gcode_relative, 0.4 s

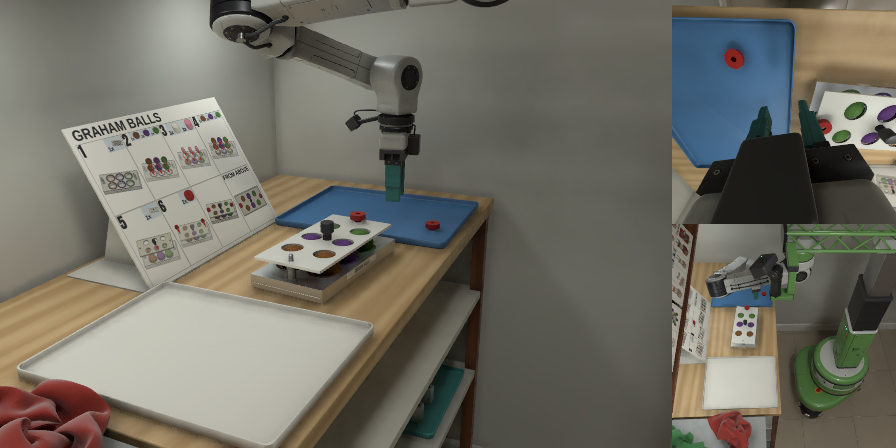R 525 -195 102, 0 0 -100, -19 98 0, 41. Base. Camera 128 958 448, 39 -86 -32, -91 -41 -1

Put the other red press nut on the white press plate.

G91 G1 X-30.4 Y-45.4 Z-10.7 A0.1 B-0.1 C38.8 S44.3
